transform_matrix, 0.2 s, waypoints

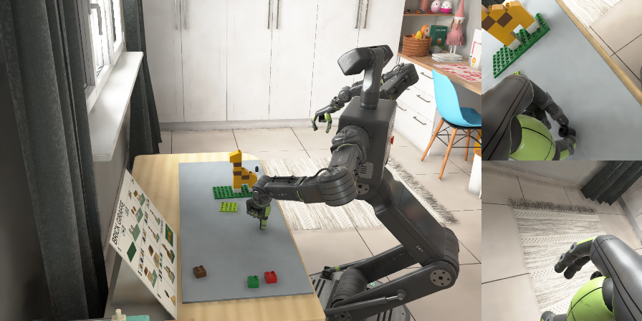R 300 -556 91, 0 2 -100, 97 -24 0, 50, tips 15 14 124, 24 79 125, 6 79 126, -10 40 66, -21 39 60. L 294 320 27, -1 0 -100, -50 87 1, 5, tips 15 -33 124, 16 -61 125, 6 -44 74, -10 -40 65, -21 -39 59. Base. Camera -180 1697 911, 34 -85 -40, -92 -38 1
right matrix: 0.243 0.970 0.002 0.300 0.970 -0.243 0.021 -0.556 0.021 -0.003 -1.000 0.091; gripper: 0.050; thumb: 0.015 0.014 0.124; index: 0.024 0.079 0.125; middle: 0.006 0.079 0.126; ring: -0.010 0.040 0.066; little: -0.021 0.039 0.060
left matrix: -0.867 -0.498 -0.009 0.294 -0.498 0.867 0.003 0.320 0.007 0.007 -1.000 0.027; gripper: 0.005; thumb: 0.015 -0.033 0.124; index: 0.016 -0.061 0.125; middle: 0.006 -0.044 0.074; ring: -0.010 -0.040 0.065; little: -0.021 -0.039 0.059
base: 0.000 0.000 0.000

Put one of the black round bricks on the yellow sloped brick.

right matrix: 0.244 0.970 -0.007 0.299 0.970 -0.243 0.029 -0.556 0.026 -0.014 -1.000 0.091; gripper: 0.049; thumb: 0.014 0.014 0.124; index: 0.024 0.078 0.125
left matrix: -0.867 -0.498 -0.009 0.295 -0.498 0.867 0.003 0.319 0.006 0.007 -1.000 0.046; gripper: 0.000; thumb: 0.016 -0.048 0.119; index: 0.018 -0.047 0.121; middle: 0.006 -0.044 0.071; ring: -0.010 -0.040 0.062; little: -0.021 -0.039 0.056
